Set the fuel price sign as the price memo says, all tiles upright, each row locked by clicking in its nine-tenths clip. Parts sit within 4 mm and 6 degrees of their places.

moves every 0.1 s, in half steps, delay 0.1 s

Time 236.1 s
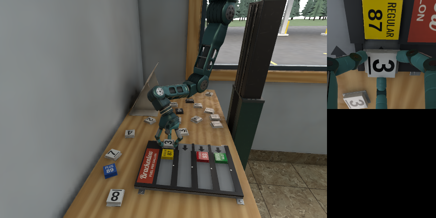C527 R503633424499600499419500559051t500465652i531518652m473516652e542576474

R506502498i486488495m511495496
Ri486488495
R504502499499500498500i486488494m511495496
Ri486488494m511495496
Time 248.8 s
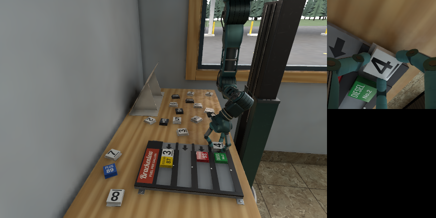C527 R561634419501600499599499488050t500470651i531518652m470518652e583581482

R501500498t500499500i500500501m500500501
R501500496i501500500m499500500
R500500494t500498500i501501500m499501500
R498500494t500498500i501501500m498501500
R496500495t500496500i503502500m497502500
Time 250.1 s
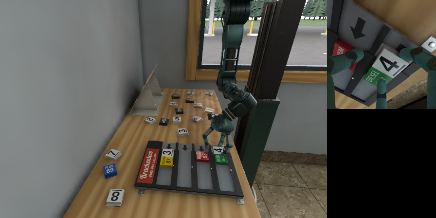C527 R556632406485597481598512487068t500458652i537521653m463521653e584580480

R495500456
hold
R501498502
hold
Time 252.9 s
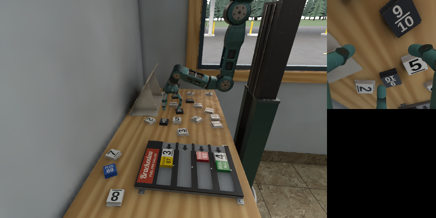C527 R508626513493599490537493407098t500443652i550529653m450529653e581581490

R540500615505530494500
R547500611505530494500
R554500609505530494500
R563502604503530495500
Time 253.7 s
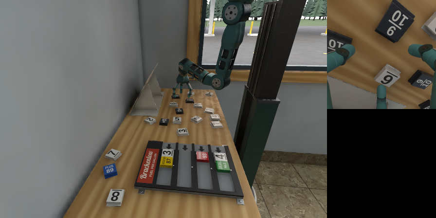C527 R534626558496600495493494400098t500443652i550529653m450529653e578580496

R591502579505528496500
R596502573503526495500
R600500568503526495500
R606502559503526495500
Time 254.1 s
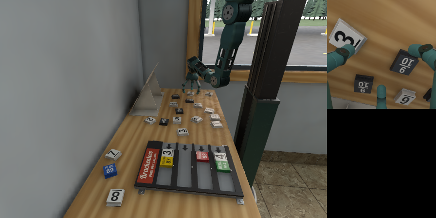C527 R553626573497600496475496403098t500443652i550529653m450529653e578580499

R608502553505526496500
R612502545505526496500
R614506536503526495500
R596514527503520495500
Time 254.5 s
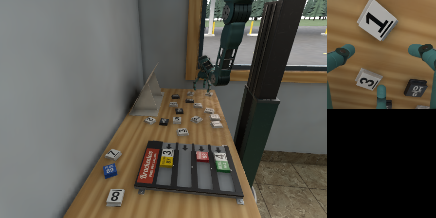C527 R580627585499600499454498411098t500443652i550529653m450529653e582579505

R568524517503514497500
R538520507501508498500
hold
R500502500
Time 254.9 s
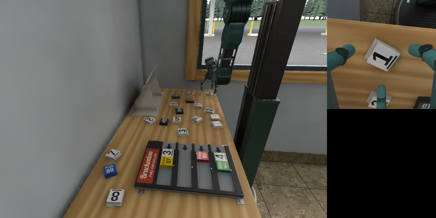C527 R590630587500600500448500415098t500443652i550529653m450529653e583579506

hold
Rt500502500i499500500m501499500
R500512500t500507500i494497500m506497500
R499530498t500512500i490494500m510494500
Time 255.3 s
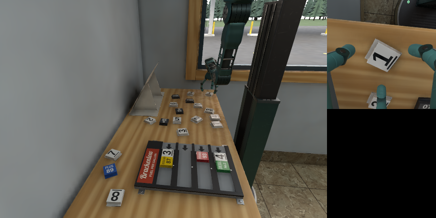C527 R590631587500600500448500415094t500446652i548528653m452528653e583579506

R499532498t500512500i490494500m510494500
R499522498t500511500i490494500m510494500
R499512498t500512500i490494500m510494500
Rt500512500i489494500m510494500
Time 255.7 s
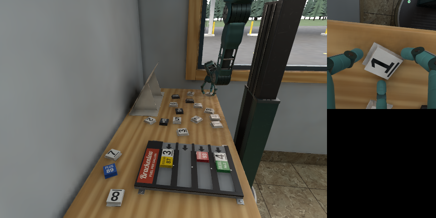C527 R590637587500600500448500415065t500461652i536521653m464521653e583579506

Rt500512500i489494500m511494500
Rt500510500i489494500
Rt500501499i496498498m504498498
Rt500504497i490494495m510494495
Rt500509495i484491493m516491493
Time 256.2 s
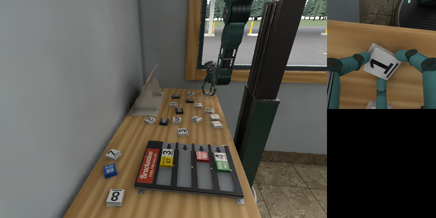C527 R590636587500600500448500415052t500470653i531518654m468518654e583579506

Rm516491494
hold
R494480500500498500500
R484456496500496500500
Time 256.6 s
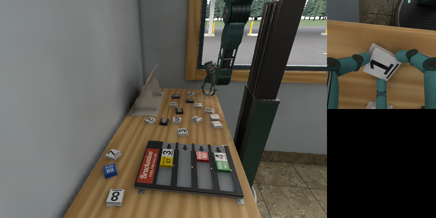C527 R590636586500600500448500415050t500471651i531518652m469518652e583579505

R455448489500488500500
R418452479500478500500
R396468469500472500500
R390488461498470501500
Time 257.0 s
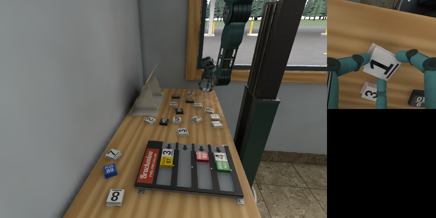C527 R580627584500600501456501410050t500471651i531518652m469518652e582580504

R390500450498468501500
R393502443501468502500
R397500435501466502500
R401500430499466502500
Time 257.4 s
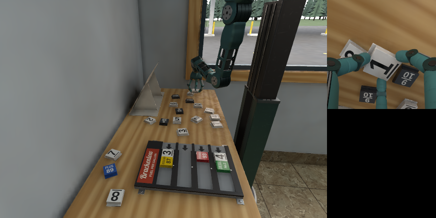C527 R556625574501600501478501402050t500471651i531518652m469518652e580580498

R407502422498466501500
R412500418498464501500
R417500413499464502500
R420502409499464502500i484492494m516492495
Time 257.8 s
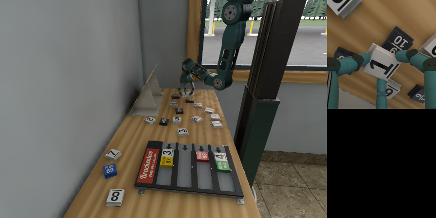C527 R533625555501600501508501400050t500471651i531518652m469518652e581581491

R426502403498464501500t500507498i484492494m516492495
R432500400498462501500i484492494m516492495
R435500398498462501500i484492495m516492495
R439502395498462501500i484492495m516492495
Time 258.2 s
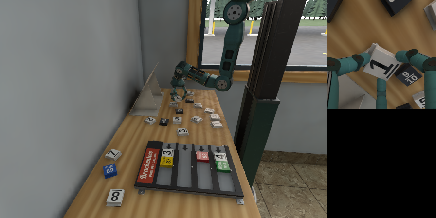C527 R517625533501600501536501407050t500470651i530518652m469518652e582581490

R444502392498462501500i484492495m516492495
R449500388496462501500i484493495m516492495
R453500387496462501500i484493495m516492495
R459500387498464501500i484493495m516492495
